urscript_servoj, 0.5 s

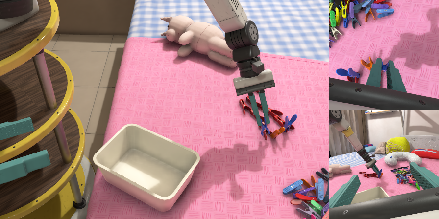R joints 31 59 12 120 77 67 -12, 516 -13 881, 23 97 -7, 95 -21 22, 110. L joints 57 80 5 59 50 30 31, 599 613 583, 55 -12 -83, -64 -70 -32, 13. Camera 952 -124 1298, -55 51 -66, 68 73 0
servoj([0.5497, 1.0343, 0.2090, 2.1029, 1.3455, 1.1724, -0.2047]) # right
rq_move(0) # right
servoj([0.9967, 1.4049, 0.0808, 1.0319, 0.8761, 0.5269, 0.5362]) # left
rq_move(225) # left

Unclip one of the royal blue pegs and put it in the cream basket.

servoj([1.0127, 1.2370, 0.1088, 1.2374, 0.8905, 0.4885, 0.5083]) # left
rq_move(234) # left
